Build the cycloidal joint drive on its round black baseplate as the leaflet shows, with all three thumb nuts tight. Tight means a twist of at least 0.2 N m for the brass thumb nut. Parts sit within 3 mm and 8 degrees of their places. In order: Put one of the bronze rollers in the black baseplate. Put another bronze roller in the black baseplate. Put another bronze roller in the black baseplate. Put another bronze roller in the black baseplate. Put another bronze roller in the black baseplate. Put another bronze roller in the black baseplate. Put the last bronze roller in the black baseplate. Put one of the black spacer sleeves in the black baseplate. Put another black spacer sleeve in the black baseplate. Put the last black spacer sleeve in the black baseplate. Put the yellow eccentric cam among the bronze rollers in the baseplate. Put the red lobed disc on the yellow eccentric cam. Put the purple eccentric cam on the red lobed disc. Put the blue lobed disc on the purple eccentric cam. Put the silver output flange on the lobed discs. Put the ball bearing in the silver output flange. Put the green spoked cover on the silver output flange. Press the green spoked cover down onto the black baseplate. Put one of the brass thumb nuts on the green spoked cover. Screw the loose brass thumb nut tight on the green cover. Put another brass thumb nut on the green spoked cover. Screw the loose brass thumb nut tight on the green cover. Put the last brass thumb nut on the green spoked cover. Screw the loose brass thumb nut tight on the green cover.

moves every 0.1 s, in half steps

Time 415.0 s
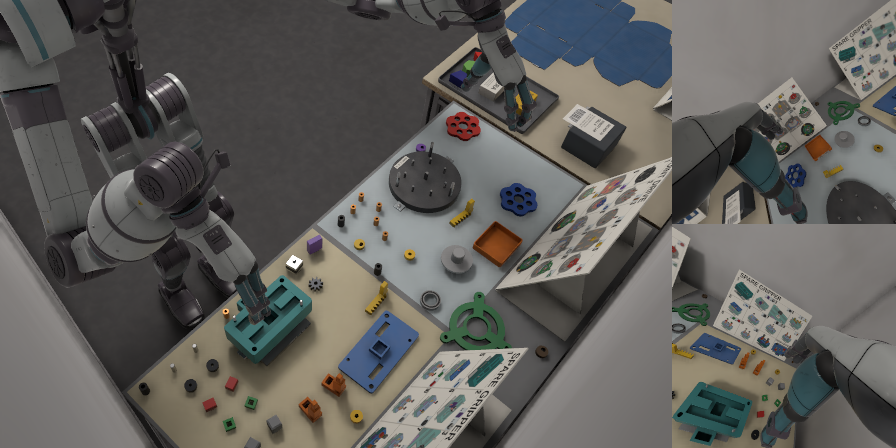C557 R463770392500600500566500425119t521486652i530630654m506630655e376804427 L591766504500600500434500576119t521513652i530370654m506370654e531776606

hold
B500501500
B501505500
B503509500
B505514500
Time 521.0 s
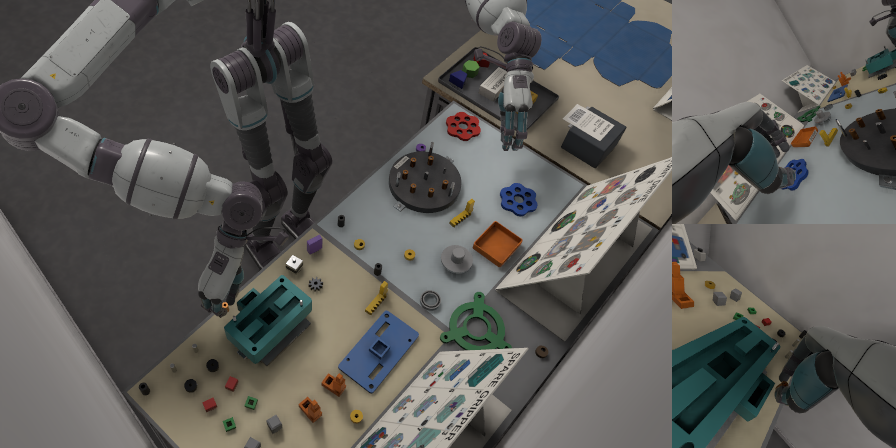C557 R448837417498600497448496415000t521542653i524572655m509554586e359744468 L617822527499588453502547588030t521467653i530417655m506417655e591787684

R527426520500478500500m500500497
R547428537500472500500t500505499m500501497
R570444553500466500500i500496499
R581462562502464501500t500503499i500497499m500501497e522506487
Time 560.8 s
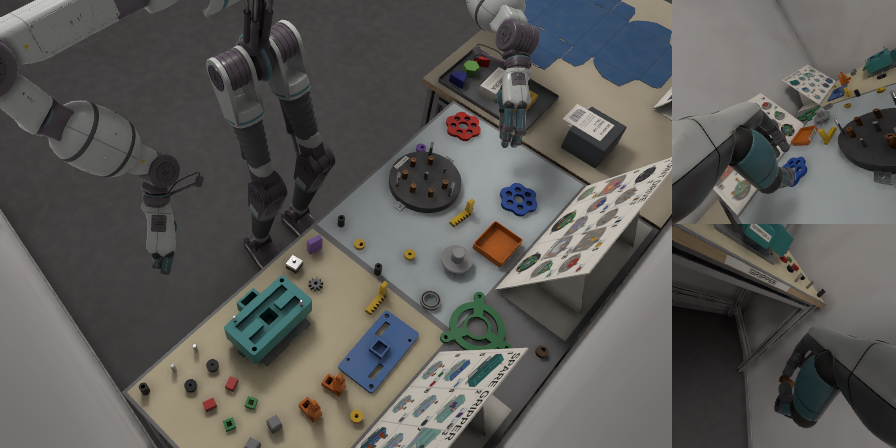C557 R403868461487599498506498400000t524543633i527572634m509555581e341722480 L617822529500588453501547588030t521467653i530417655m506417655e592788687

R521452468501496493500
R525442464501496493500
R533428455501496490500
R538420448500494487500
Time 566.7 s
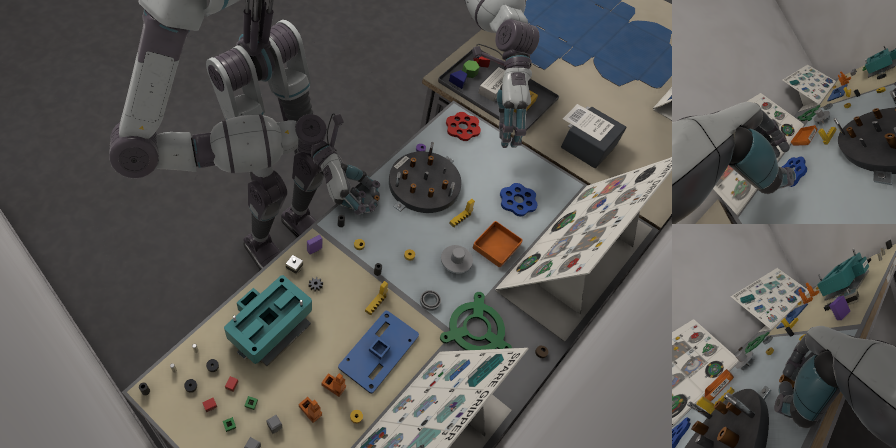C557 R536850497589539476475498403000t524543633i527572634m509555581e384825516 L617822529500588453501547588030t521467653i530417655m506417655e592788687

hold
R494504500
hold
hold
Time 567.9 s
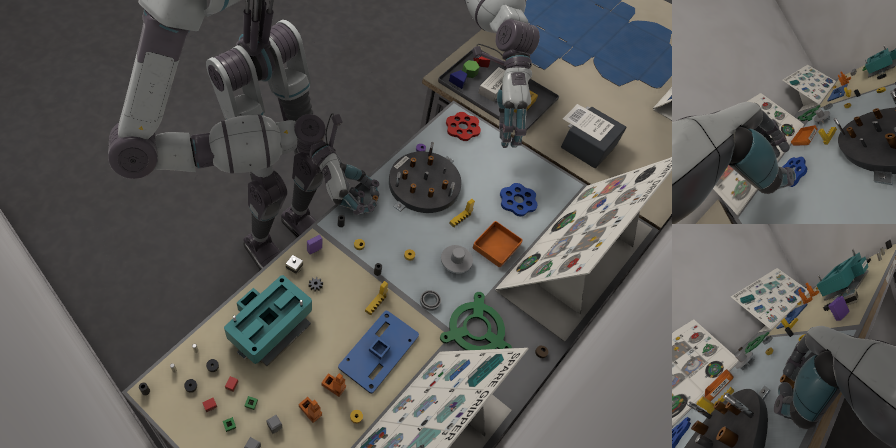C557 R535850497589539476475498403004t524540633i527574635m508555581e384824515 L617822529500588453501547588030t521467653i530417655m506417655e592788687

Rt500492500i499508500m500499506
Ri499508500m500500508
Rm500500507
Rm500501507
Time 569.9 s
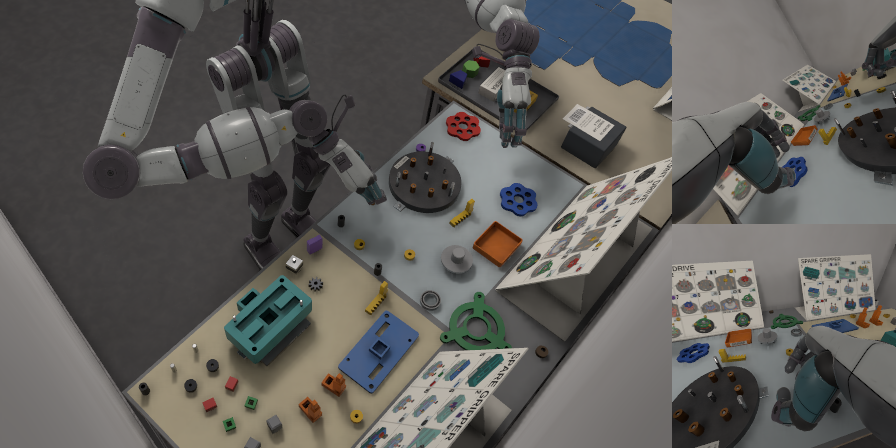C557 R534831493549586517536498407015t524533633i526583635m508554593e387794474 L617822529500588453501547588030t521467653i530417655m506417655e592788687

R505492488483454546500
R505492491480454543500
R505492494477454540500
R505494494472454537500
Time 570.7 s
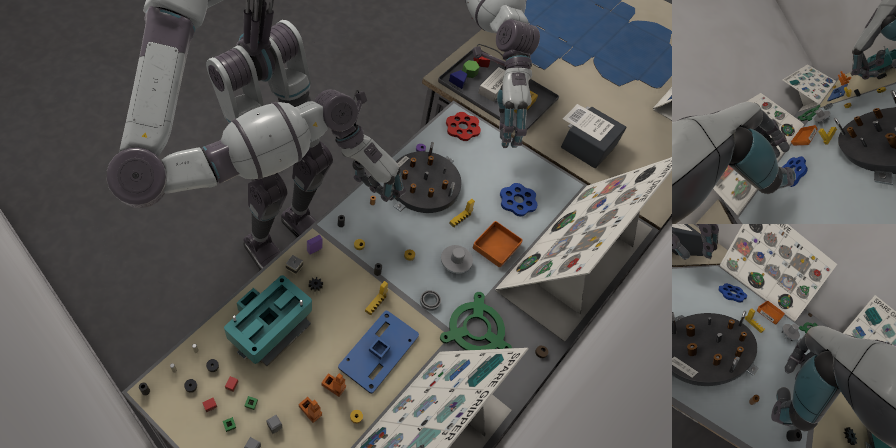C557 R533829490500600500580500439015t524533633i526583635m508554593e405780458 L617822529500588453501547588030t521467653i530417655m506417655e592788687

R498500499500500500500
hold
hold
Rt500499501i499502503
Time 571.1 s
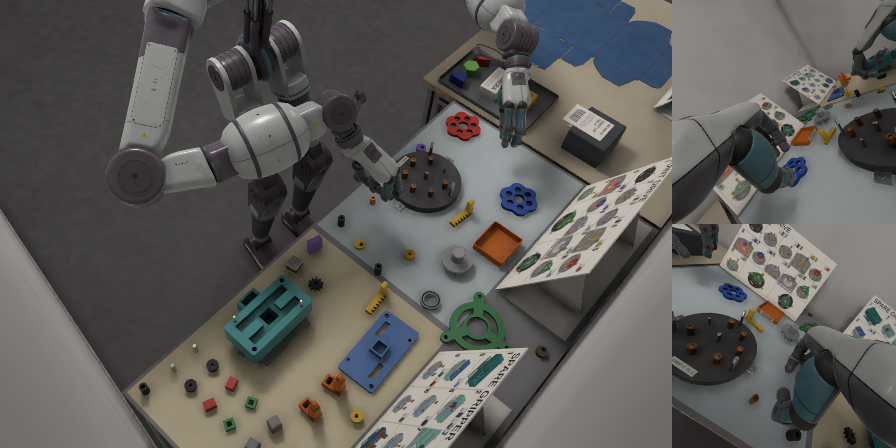C557 R533829490500600500579500439015t524533633i526583635m508554593e405780458 L617822529500588453501547588030t521467653i530417655m506417655e592788687

Rt500492510i497511512
Rt501478519i496528519
Rt499465517i497536514
Rt499468508i499530504
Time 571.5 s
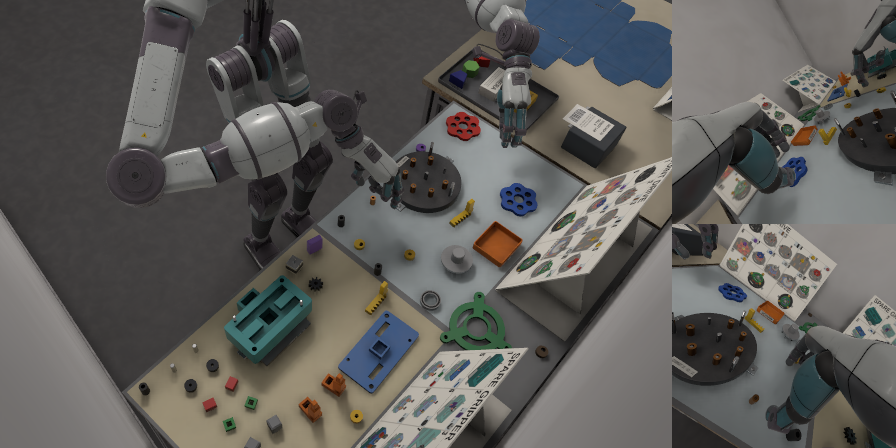C557 R533829490500600500579500439062t524504653i521619655m508554593e405780458 L617822529500588453501547588030t521467653i530417655m506417655e592788687

Rt498477500i501514499
Rt498489499i500506499
Rt498494499i500503499
hold
hold
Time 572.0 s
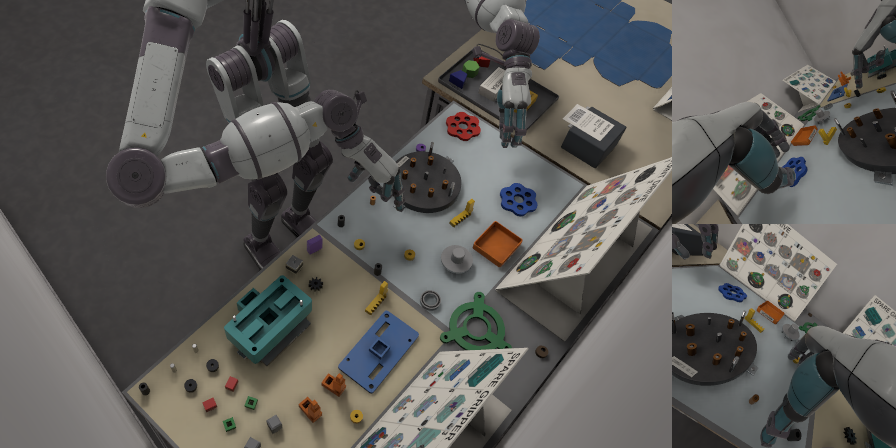C557 R533829490500600500579500439084t521487652i521629653m508554593e405780458 L617822529500588453501547588030t521467653i530417655m506417655e592788687

R500496500500498500500t500501500i500493502
R502492501500496500500t500505501i500489502
R500488503500494500500t500508501i500487501
R499488502500492500500t500510501i500489500
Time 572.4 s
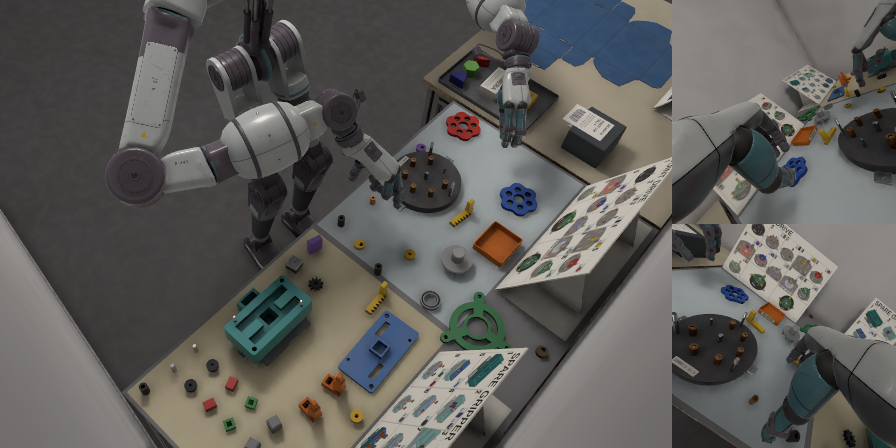C557 R533828490500600500581500441074t522492653i522618655m508554593e405779458 L617822529500588453501547588030t521467653i530417655m506417655e592788687

R500488500500492500500t500510500i500490500
R500490500500494500500t500510500i500490500
R499494504500494500500t500510500i500489500
R498498506500492497500t500511500i500489500
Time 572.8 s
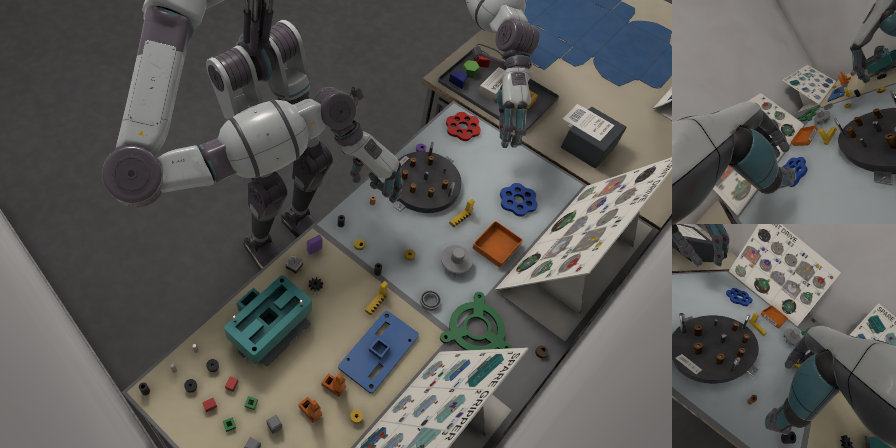C557 R533826490500600500584500445054t522505653i522604654m508554593e404777457 L617822529500588453501547588030t521467653i530417655m506417655e592788687

R499502507500490497500t500511500i500489500
R498506509500490500500t500511500i501490500
R498508509500490500500t500510500i501490500
R498508509500490500500t500510500i501489500
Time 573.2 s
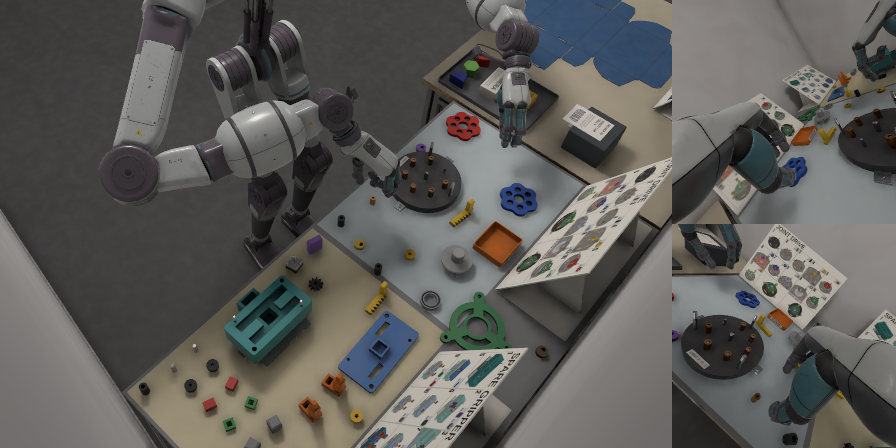C557 R533826492501600499587499451036t522517653i522593655m508554593e403777457 L617822529500588453501547588030t521467653i530417655m506417655e592788687

R496508507500488500500t500510500i501490500
R498506509500488497500t500510500i500496500
R498510506500490497500t500510500i500497500
R499516504501490498500t500501500i500497500m500500499
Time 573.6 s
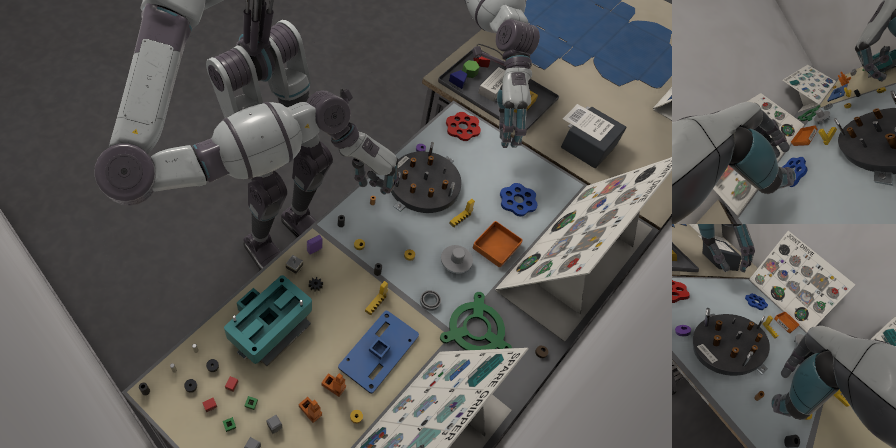C557 R532828493502600499591498458019t521529653i523583655m508554593e401776457 L617822529500588453501547588030t521467653i530417655m506417655e592788687

R499518502500490500500t500499500i500499500m500501500
R499518502500490500500t500502500e491492498
R499518502501488498500i500499500
R500516500501488498500t500506499i500495499m500500497
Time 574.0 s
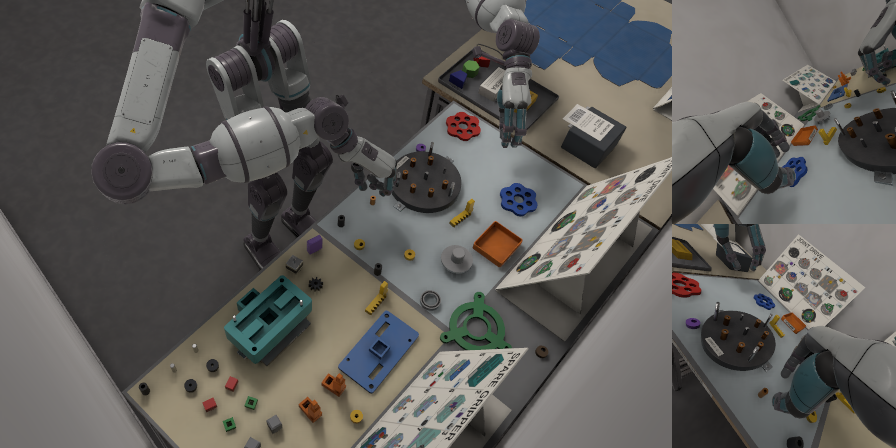C557 R532832494502600499594497466015t522532654i523582655m508555593e399775457 L617822529500588453501547588030t521467653i530417655m506417655e592788687

R499518502500490500500t500502500i499500500m500499500
R499516502498492499500i500502500
R500514500500492497500m500500502
R500512500501492498500
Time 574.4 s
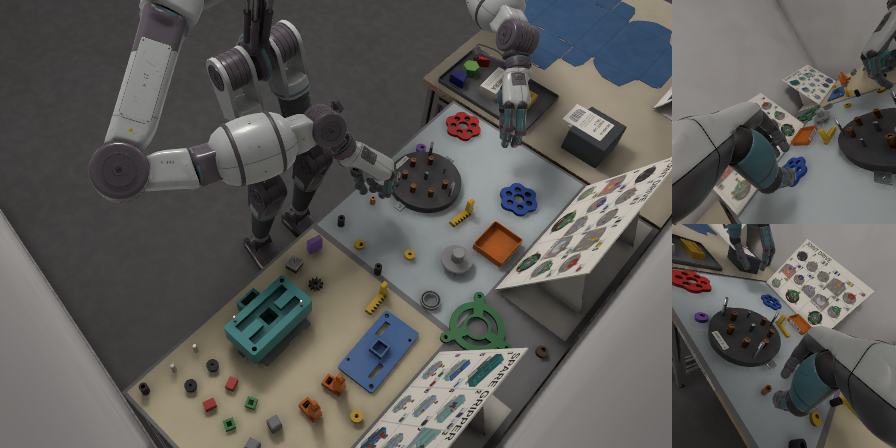C557 R532835494503600499596497473013t522534653i523581654m508554593e397775458 L617822529500588453501547588030t521467653i530417655m506417655e592788687

R500512500500492500500
R500512500500492500500
R500512500500492500500
R500512500500494500500
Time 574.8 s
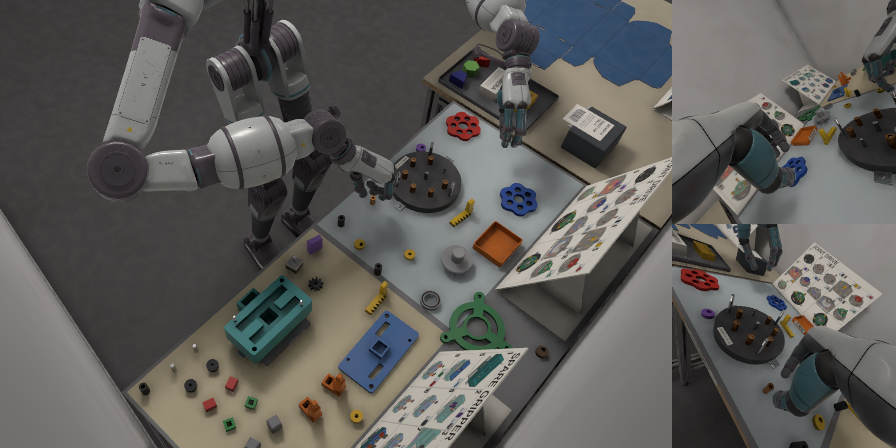C557 R532838494503600499598497478013t522534653i523582655m508554593e397775458 L617822529500588453501547588030t521467653i530417655m506417655e592788687

R500508500501496498500
hold
hold
hold
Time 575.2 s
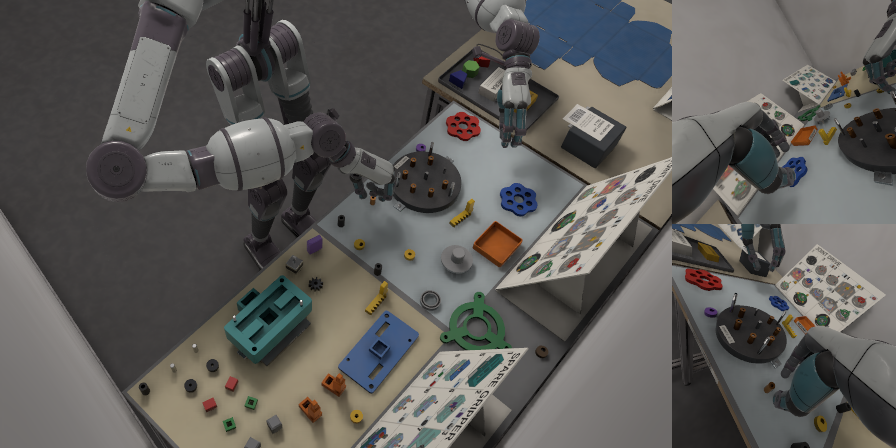C557 R532839494504600500598496480013t522534653i523582655m508554593e396774458 L617822529500588453501547588030t521467653i530417655m506417655e592788687

R501506508
R504510517
R504514517
R502516510
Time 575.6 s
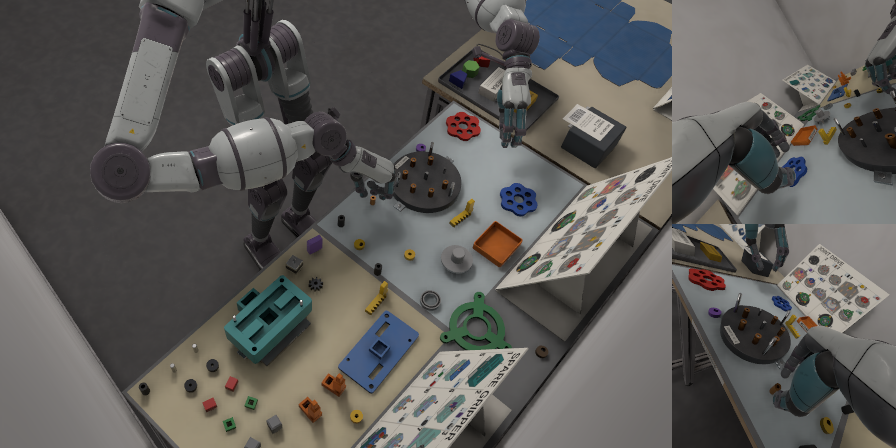C557 R532841497504600500598496480013t522534653i523582655m508554593e397776459 L617822529500588453501547588030t521467653i530417655m506417655e592788687

R500518503
R500518500
R500516500
R500512500
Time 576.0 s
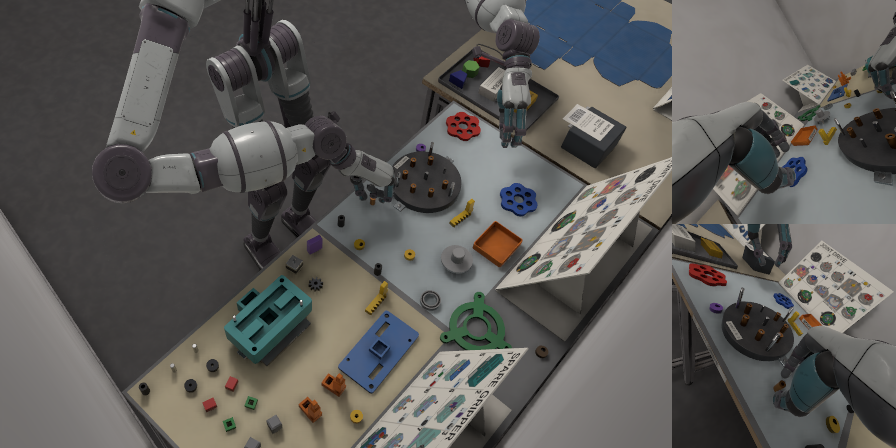C557 R532844497504600500598496480013t522534653i523582655m508554593e397778459 L617822529500588453501547588030t521467653i530417655m506417655e592788687

R500508500
R500504500
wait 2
Rt500503500
Rt500506500i500496501
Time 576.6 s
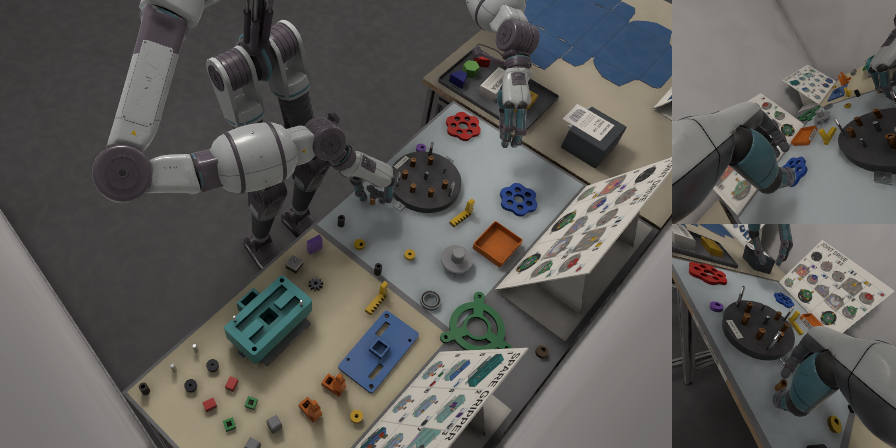C557 R532845497504600500598496480013t522534653i523582655m508554593e397779460 L617822529500588453501547588030t521467653i530417655m506417655e592788687

Rt500506500i501493501
Rt499505500i500495500
Rt500505500i501494500
Rt500502499i500496499m500500499
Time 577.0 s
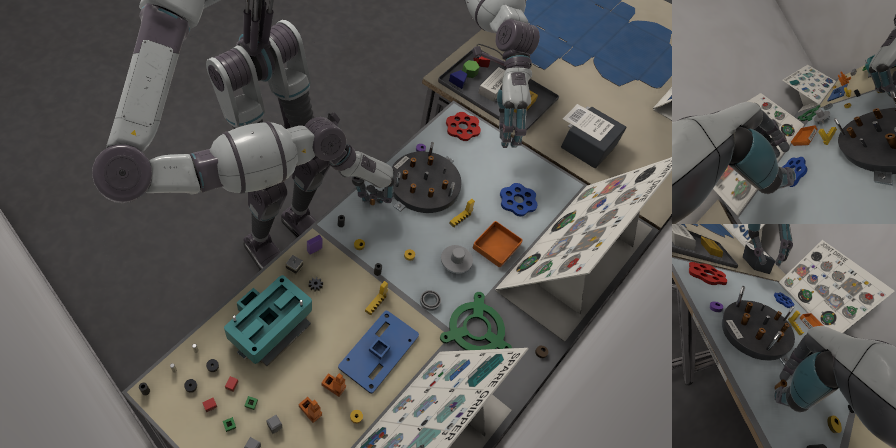C557 R532845497504600500598496480003t521542654i524575655m508554593e397779460 L617822529500588453501547588030t521467653i530417655m506417655e592788687

Rt501506498i501492498m500500497
Rt501509497i502490497m500499496
Rm500500496
R500486500m500500496
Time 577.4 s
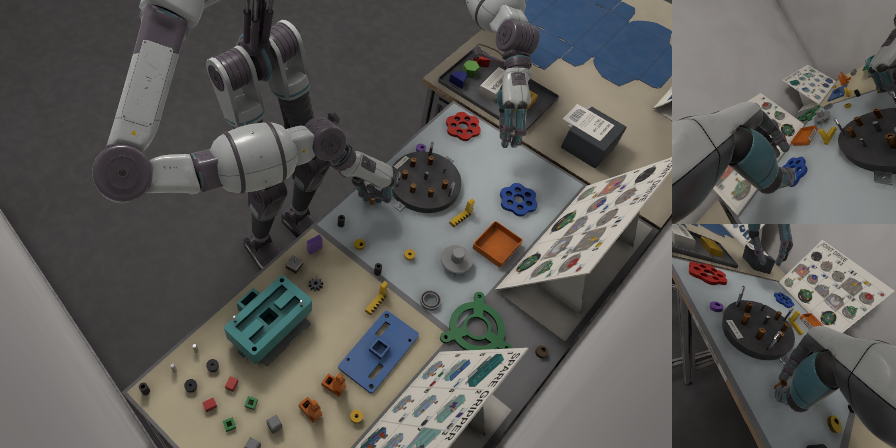C557 R532845497504600500598496480000t522543653i525572655m508554589e397779460 L617822529500588453501547588030t521467653i530417655m506417655e592788687

R500470500m500500496e503484490
R500450500m500500496e504476485
R502438501m500500496e507474485
R510422506e520474483
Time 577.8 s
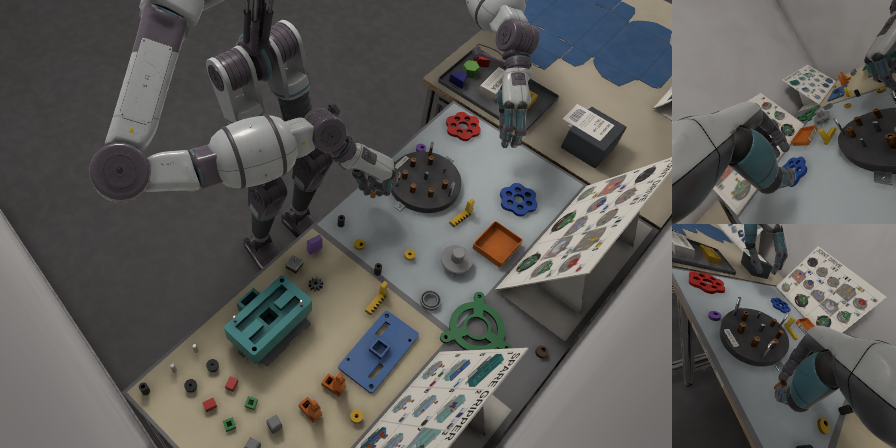C557 R532838497504600500598496480000t522543653i525572655m508554585e398775457 L617822529500588453501547588030t521467653i530417655m506417655e592788687

R525416513m500500496e538478480
R555436528e577502483
R586462538e610524490
R602484546m500501498e629536501
